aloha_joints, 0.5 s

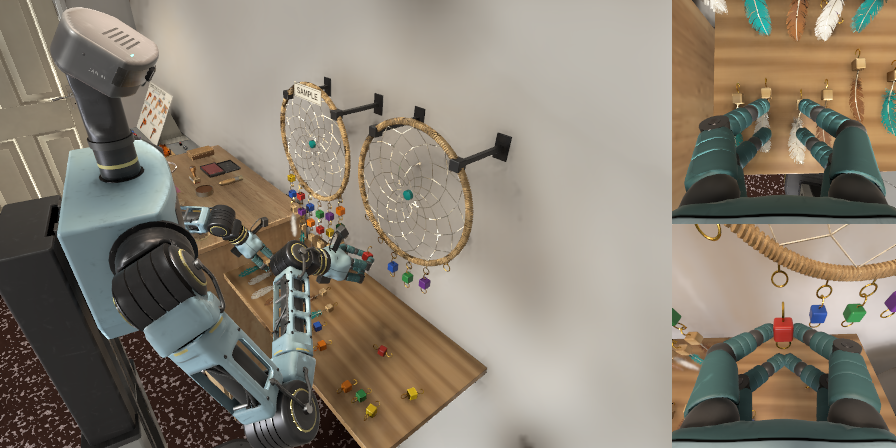R joints 24 27 -58 123 -16 -73 149, 502 -32 252, 87 17 -46, 18 -98 -2, 13, tips 19 -15 130, 19 14 130, -19 5 127, -19 -5 127. L joints -38 38 -6 135 3 -65 133, 348 286 98, 53 10 -84, 15 -99 -2, 29, tips 19 23 131, 19 -23 131, -19 -22 131, -19 22 131. Torso joints 867. Base. Camera 100 -715 874, 37 76 -54, 90 -44 -1
[-0.656, 0.664, -0.096, 2.361, 0.050, -1.127, 2.326, 0.26, 0.019, 0.023, 0.131, 0.019, -0.023, 0.131, -0.019, -0.022, 0.131, -0.019, 0.022, 0.131, 0.413, 0.469, -1.017, 2.142, -0.283, -1.268, 2.594, 0.12, 0.019, -0.015, 0.130, 0.019, 0.014, 0.130, -0.019, 0.005, 0.127, -0.019, -0.005, 0.127, 0.867, 0.000, 0.000, 0.000]

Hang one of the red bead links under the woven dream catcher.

[-0.658, 0.664, -0.096, 2.362, 0.050, -1.126, 2.326, 0.26, 0.019, 0.022, 0.132, 0.019, -0.023, 0.131, -0.019, -0.023, 0.131, -0.019, 0.023, 0.131, 0.429, 0.459, -1.022, 2.116, -0.312, -1.238, 2.588, 0.00, 0.019, 0.002, 0.123, 0.019, -0.014, 0.115, -0.019, -0.013, 0.117, -0.019, 0.013, 0.117, 0.867, 0.000, 0.000, 0.000]
